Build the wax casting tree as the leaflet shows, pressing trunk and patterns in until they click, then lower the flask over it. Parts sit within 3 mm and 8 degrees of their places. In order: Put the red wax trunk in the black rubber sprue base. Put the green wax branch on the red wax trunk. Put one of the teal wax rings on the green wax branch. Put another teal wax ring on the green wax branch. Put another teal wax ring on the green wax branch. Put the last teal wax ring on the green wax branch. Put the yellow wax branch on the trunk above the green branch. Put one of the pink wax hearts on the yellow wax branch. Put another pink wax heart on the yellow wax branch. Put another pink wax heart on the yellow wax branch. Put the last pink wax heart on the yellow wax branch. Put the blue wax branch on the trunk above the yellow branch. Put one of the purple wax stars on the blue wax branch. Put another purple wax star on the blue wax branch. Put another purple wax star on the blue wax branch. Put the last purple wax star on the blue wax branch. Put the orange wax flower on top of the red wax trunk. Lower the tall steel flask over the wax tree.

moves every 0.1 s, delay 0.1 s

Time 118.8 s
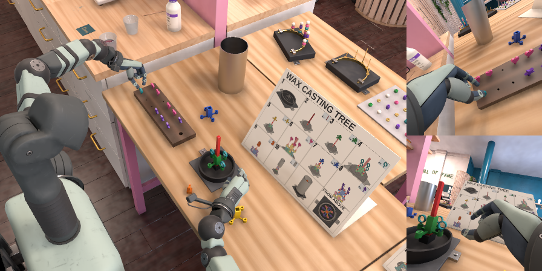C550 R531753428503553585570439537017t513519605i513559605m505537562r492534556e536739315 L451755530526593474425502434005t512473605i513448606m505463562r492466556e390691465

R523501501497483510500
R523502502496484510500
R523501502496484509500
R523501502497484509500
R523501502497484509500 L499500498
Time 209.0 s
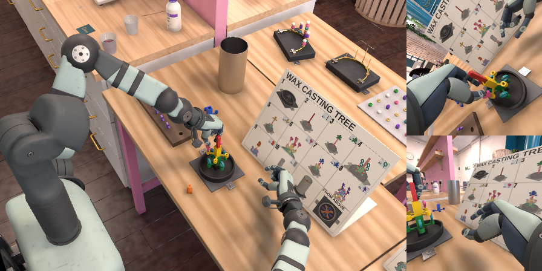C550 R553755430441552561552467579016t513519604i513559605m506537562r491534555e542724317 L514741452502600501416502447006t513474604i513448605m505463562r492466555e434655444

L498509499
L498513499
L498515499
L499515500t504503501
hold
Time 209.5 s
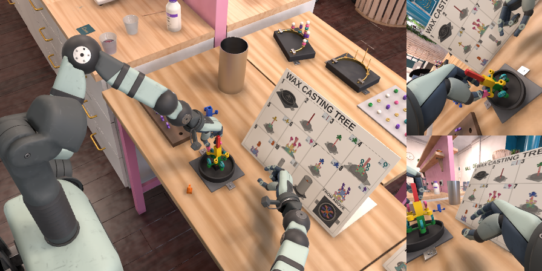C550 R552755430441552561552466579016t513519604i513559605m506537562r491534555e542724317 L514743452503600501415503447004t509472603i513448605m505463562r492466555e435656444

L499514502t506505502
L498508502t507504502
L497501501t508504503
L498496501
L498492499t506503502
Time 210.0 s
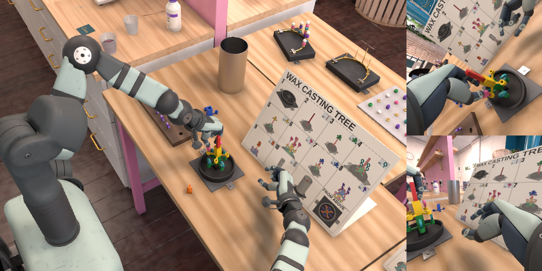C550 R553755430441552561552467579016t513519604i513559605m506537562r491534555e542725317 L514742452502600501415502447006t512474604i513448605m505463562r492466555e435655444

L498492498
Lt498499499
Lt496498499
Lt496498499
hold
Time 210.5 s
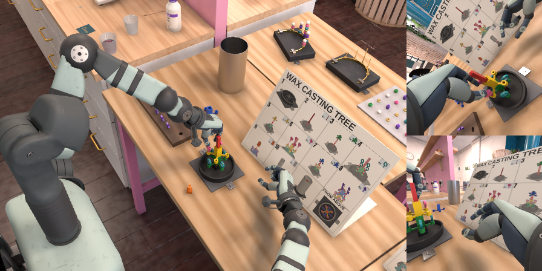C550 R553755430441552561552467579016t513519604i513559605m506537562r491534555e542724317 L514740452502600501415502447007t515475605i513448605m505463562r492466555e434654443

hold
L499499499
hold
hold
L498500499498498499500
L497501498496496497500
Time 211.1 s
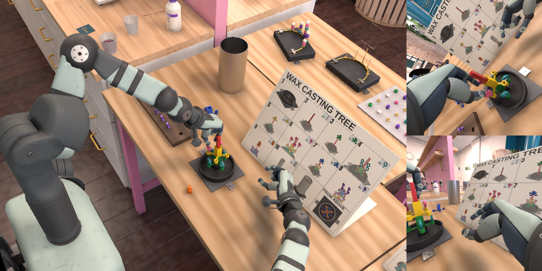C550 R553755430441552561552467579016t513519604i513559605m506537562r491534555e542724317 L514740452502600501416502447006t513474605i513448605m505463562r492466555e434654443

L495502497492494494500
L493503497490493493500
L493505497491494494500
L495506497493496495500
L497510498
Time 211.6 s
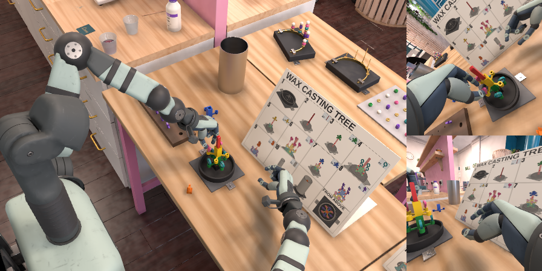C550 R553755430441552561552467579016t513519604i513559605m506537562r491534555e542724317 L512742451512599488421502438006t513474605i513448605m505463562r492466555e429657448

L499511499499499499500
L499508499
hold
hold
Lt500497500i500502500
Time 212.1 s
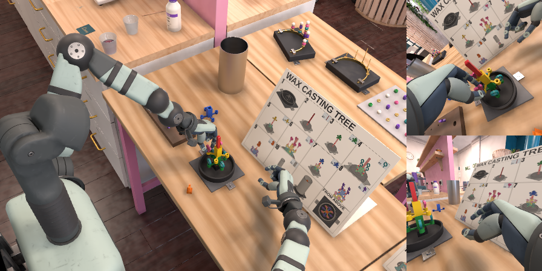C550 R553755430441552561552467579016t513519604i513559605m506537562r491534555e542724317 L512746451514598485423502437006t513474605i513448605m505463562r492466555e429659450

Lt499494500i500505500
Lt499494500
Lt500494500i501505500
Lt500494500i500505500
Lt501499499i501506499
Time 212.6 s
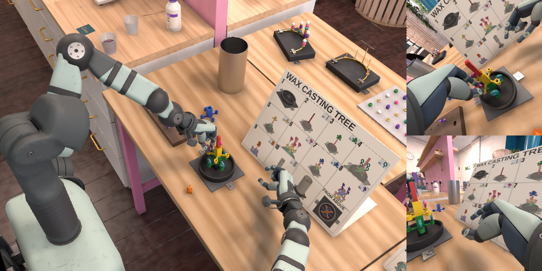C550 R553755430441552561552467579016t513519604i513559605m506537562r491534555e542724317 L512746451514598485423502437000t512468605i513453606m505463562r492466555e429659450

Lt501495498i501504498
Lt501490496i501507496m500500498r500500498
Li501506498m500500497
L499497499i501507498r500500497
L499496499t501492498m500500497
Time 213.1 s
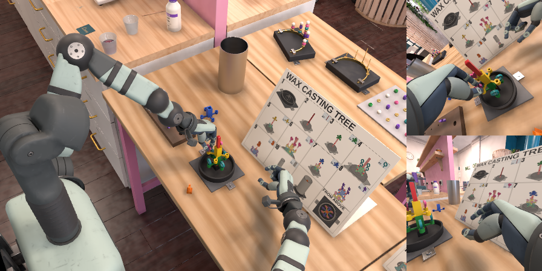C550 R553755430441552561552467579016t513519604i513559605m506537562r491534555e542724317 L512746451514598485423502437000t512467604i514453606m505463560r492466553e429659450

L500496499r500500498
hold
Lm500500497r500500498
hold
hold
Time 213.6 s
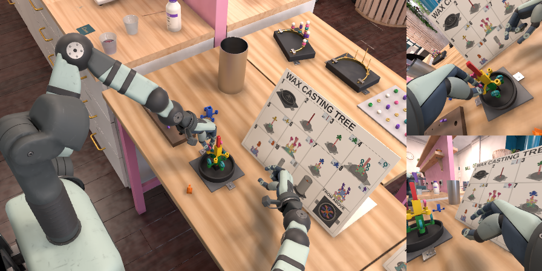C550 R553755430441552561552467579016t513519604i513559605m506537562r491534555e542724317 L512745450514598485423502437000t512467605i514454606m505463556r492466550e428659450

L499502499m500500498r500499499
L498504499t501494498i501505498m500500499
Lt500498499i500502499m500500501r499500500
L499501499t500501500i500499500m500500501r500501501
L499500499
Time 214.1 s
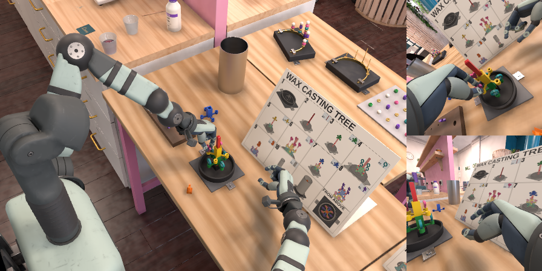C550 R553755430441552561552467579016t513519604i513559605m506537562r491534555e542724317 L512746451514598485423502437000t512468605i513453606m505463555r491466549e429659450

Lt500501500i500499500
Lt500501500i500499500
Lt500503500i499497500
Lt500506500i499495500m500500502r500500501
Lt501504500r500500503
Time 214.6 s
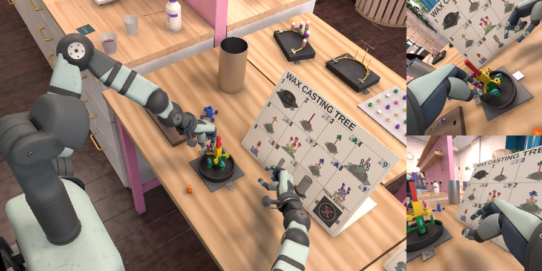C550 R553755430441552561552467579016t513519604i513559605m506537562r491534555e542724317 L512746450514598485423502437000t512470605i513451606m505463555r492467550e429659450

Li500498500r500500504
Lm500500502
Lr500500502
L499498500m500500502
L498492501m500500502
L496487504
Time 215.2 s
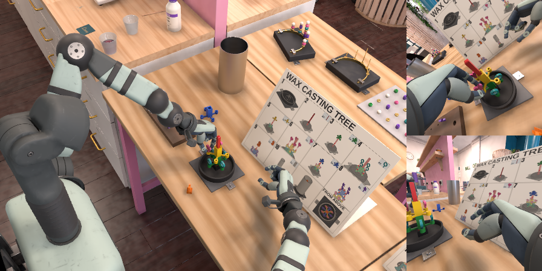C550 R553755430441552561552467579016t513519604i513559605m506537562r491534555e542724317 L512746451514598485423502437006t513473605i513448606m505463559r492467555e429659450

L490489514503500502500m500500502
L482495526505501504500e486503505
L476501536506501505500e482507509
L473505542507501506500m500500501e482507509
L473506544508501506500e485507508
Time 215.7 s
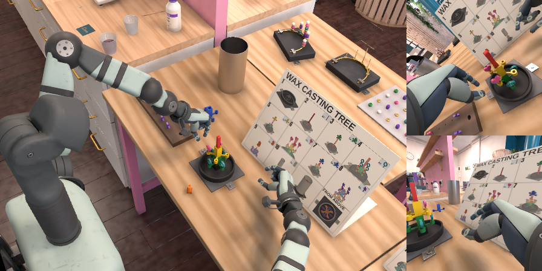C550 R553755430441552561552467579016t513519604i513559605m506537562r491534555e542724317 L506742459510599490422502437006t513473605i513448606m505463561r492467555e421659452

L474506543508500506500
L474506543508500506500
L474507544508501506500
L474507544508501506500
L475506544508501506500
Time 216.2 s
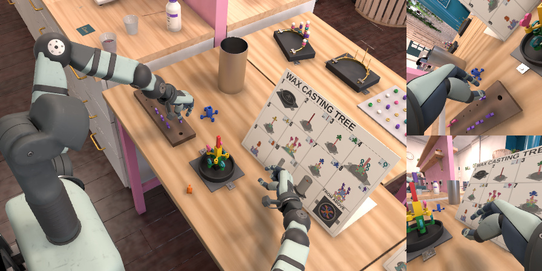C550 R553755430441552561552467579016t513519604i513559605m506537562r491534555e542724317 L491747486498600505421502439006t513473605i513448606m505463562r492467555e413663456

L475506544508500505500
L474506544507500505500
L474506543507501506500e497512507
L473506542508501506500
L474506540508500506500
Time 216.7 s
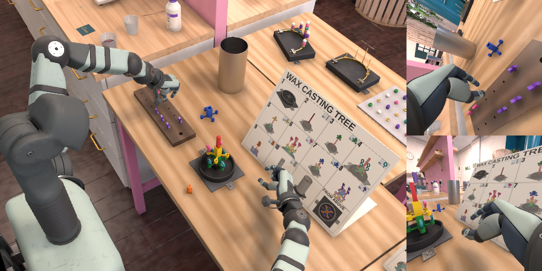C550 R553755430441552561552467579016t513519604i513559605m506537562r491534555e542724317 L477750511488598519420502440006t513473605i513448606m505463562r492467555e409668459

L476505537507500505500
L484508524505501503500
L491510511503500502500
L496507503
hold
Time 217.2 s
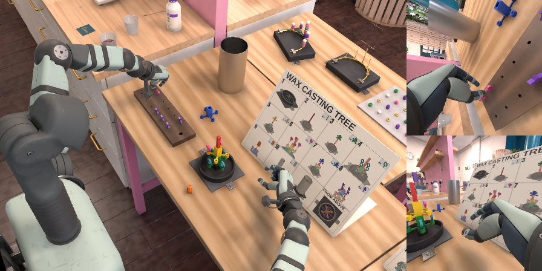C550 R553755431441552561552467579016t513519604i513559605m506537562r491534555e542724317 L467754527481594528419502441006t513474605i513448606m505463562r492467555e410672461

hold
hold
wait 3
L500498498
L500498497
hold
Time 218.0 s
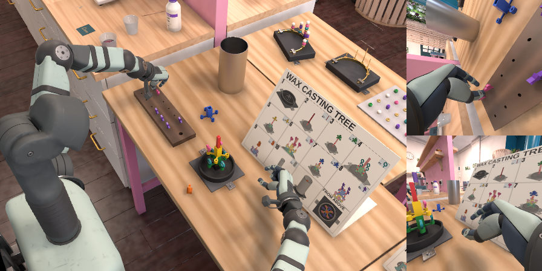C550 R553755431441552561552467579016t513519604i513559605m506537562r491534555e542724317 L467755528481594529420502440006t513474605i513448606m505463562r492467555e410673462

hold
hold
L500505499
L500512499
L500514498
L499512498
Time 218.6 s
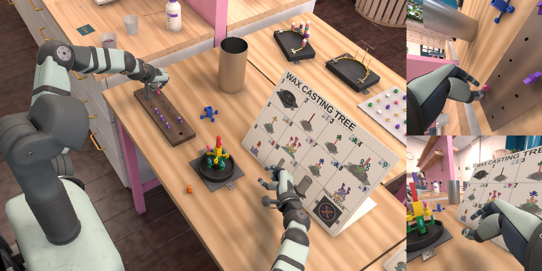C550 R553755430441552561552467579016t513519604i513559605m506537562r491534555e542724317 L467757528481594529420501440006t513474605i513448606m505463562r492467555e411674462

L499507498
L499502498501500500500
hold
Lt500497500i500503500
L500498499t500493500i500506500
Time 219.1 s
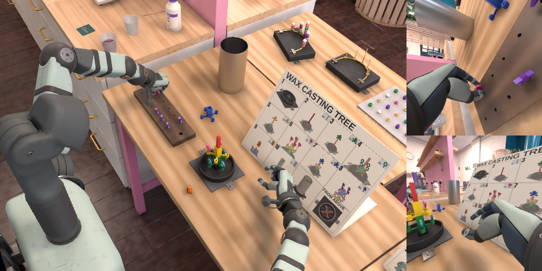C550 R553755431441552561552467579016t513519604i513559605m506537562r491534555e542724317 L467762528481594529420502440006t513474605i513448606m505463562r492467555e411676463

hold
Lt500493500i501506500
L499498499t500497499
L500491498t500494497i501507497m500501499
L501483495t501492496i502509496m500500497r500500498
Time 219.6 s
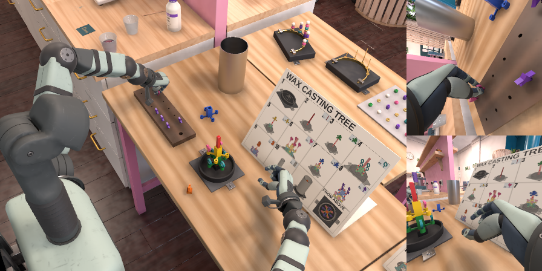C550 R553755430441552561552467579016t513519604i513559605m506537562r491534555e542724317 L467762528481594529420502440000t513467605i513453607m505463562r492467555e411676463

L507477483t501490497
L514475469i501509497m500500497r500500497e500483491
L519476460m500500497
L522478455r500500498
L524481453
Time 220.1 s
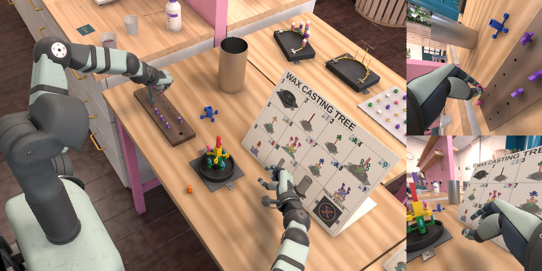C550 R553755430441552561552467579016t513519604i513559605m506537562r491534555e542724317 L472751517481594529420502440000t512466605i513454606m505463558r492467552e410668459

L525484453m500500498r500499498
L525485453
L525486453500501500500
L525486453m500500498r500499499
L525486453e526487481
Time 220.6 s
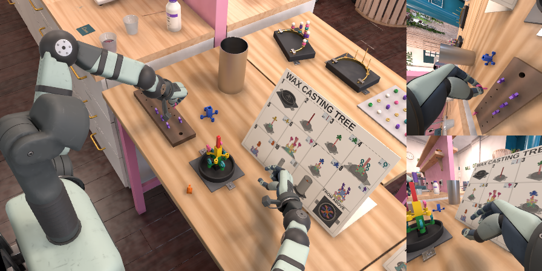C550 R553755430441552561552467579016t513519604i513559605m506537562r491534555e542724317 L485743492481594530420502441000t512467605i513454606m505463555r492466550e420656449

L526486453499500500500e527488479
L526487454
L525487454
L525486453
L525486453500501500500
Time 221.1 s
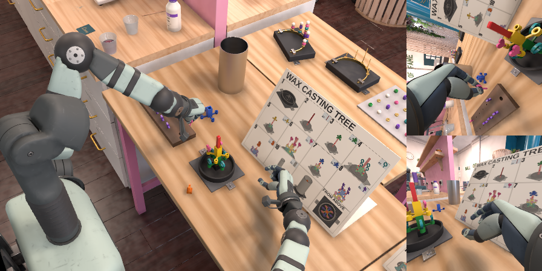C550 R553755430441552561552467579016t513519604i513559605m506537562r491534555e542724317 L499736467481594529419502441000t512467605i513454606m506463554r492465549e434649436

L525486454
L525487455
L526489458
L526498471
L527509488
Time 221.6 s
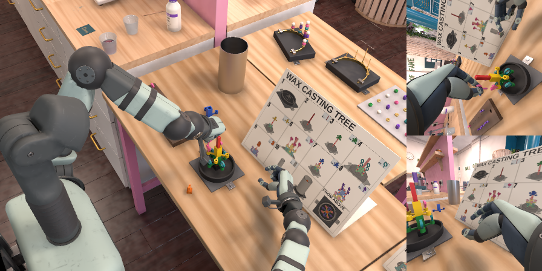C550 R553755430441552561552467579016t513519604i513559605m506537562r491534555e542724317 L512730444481594529419502441000t512467605i513454606m506463554r492465549e447646419

L524521509
L521528524499501499500
L513526522
L505518512
L500508504e507509506
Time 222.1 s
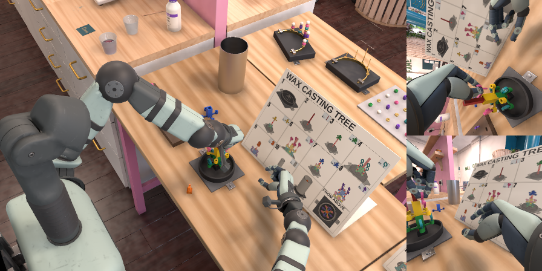C550 R553755430441552561552467579016t513519604i513559605m506537562r491534555e542724317 L526740446481594528419501442000t512467605i513454606m506463554r492465549e459654419

L499502500e504506504
Lt502491497r500499499e503504502
hold
hold
hold
